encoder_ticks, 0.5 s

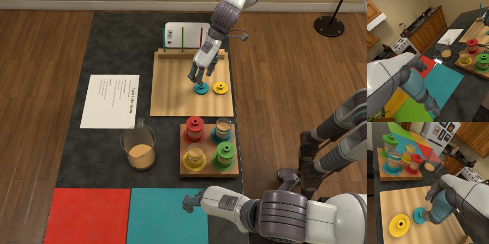R joints 104 35 -105 103 81 -42 21, 675 27 107, 0 1 -100, 62 79 0, 36, tips 21 30 153, 30 86 155, 6 86 154. L joints -5 100 19 89 111 -61 -18, 597 638 296, 0 -1 -100, -95 32 0, 119, tips 21 14 152, 30 -130 154, 6 -130 154. Torso joints 567. Base. Camera 660 901 1125, 6 -54 -84, -99 -12 1
3235,2448,849,3214,2965,1569,2289,36,21,30,153,30,86,155,6,86,154,1994,3182,2261,3066,3307,1349,1843,119,21,14,152,30,-130,154,6,-130,154,567,0,0,2048

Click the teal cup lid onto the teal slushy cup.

3212,2458,840,3207,2951,1586,2276,36,21,30,153,30,86,155,6,86,154,1994,3183,2261,3067,3306,1349,1845,119,21,14,152,30,-130,154,6,-130,154,567,0,0,2048
